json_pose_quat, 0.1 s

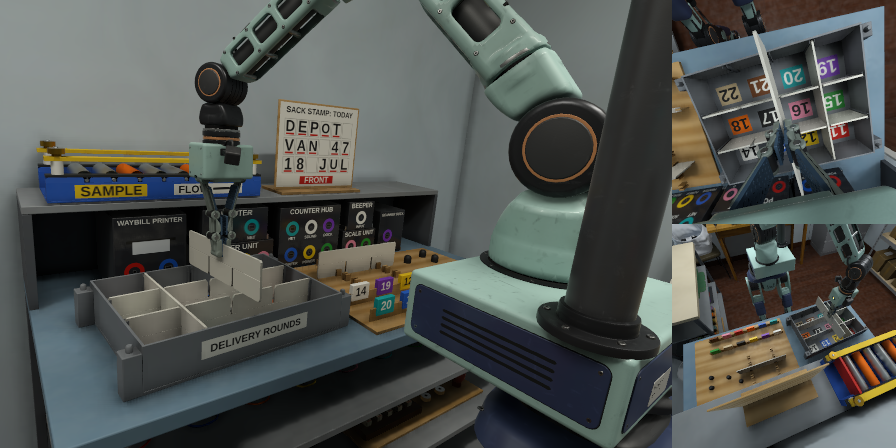R 509 207 939, -5 0 -100, -7 100 1, 3. Base. Camera -196 522 1171, 75 -62 -23, -62 -78 9
{"arm": {"position": [0.509, 0.207, 0.939], "rotation": [0.026, 0.033, -0.999, -0.002], "gripper": 0.003}, "base": [0.000, 0.000, 0.000]}

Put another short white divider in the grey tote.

{"arm": {"position": [0.509, 0.207, 0.934], "rotation": [0.025, 0.033, -0.999, 0.002], "gripper": 0.000}}
